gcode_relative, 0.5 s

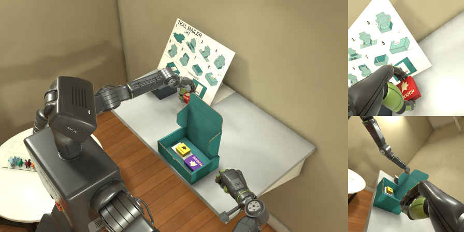R 452 -206 937, 18 60 -78, 22 75 62, 0, tips 15 41 124, 23 50 125, 6 49 125, -10 41 60, -22 40 55. L 730 296 856, 7 2 -100, -99 -14 -7, 52, tips 15 -13 124, 23 -80 125, 6 -80 125, -10 -40 58, -21 -40 53. Base. Camera -168 -710 2047, 45 55 -70, 77 -64 -1

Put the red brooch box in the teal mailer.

T2 G91 G1 X-67.1 Y-31.7 Z55.4 A0.0 B0.5 C-2.1 S36.7
T2 M100 (thumb) -1.1 -0.6 0.0
T2 M100 (ring) -0.9 -0.7 -0.4
T2 M100 (little) -0.5 -0.9 -0.7
